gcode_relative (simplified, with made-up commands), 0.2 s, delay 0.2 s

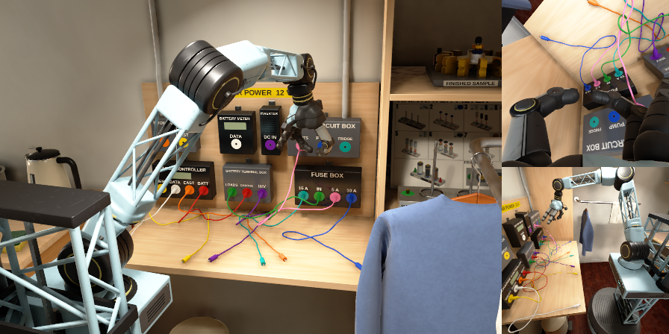R 662 -378 329, 22 -13 -97, 50 87 0, 19, tips 0 -22 158, 30 124 157, 0 20 160, -30 124 157. Base. Camera -755 -720 836, 87 34 -35, 35 -94 -5

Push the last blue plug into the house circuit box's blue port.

G91 G1 X-22.7 Y-30.2 Z-10.6 A0.2 B-1.0 C-14.4 S18.5
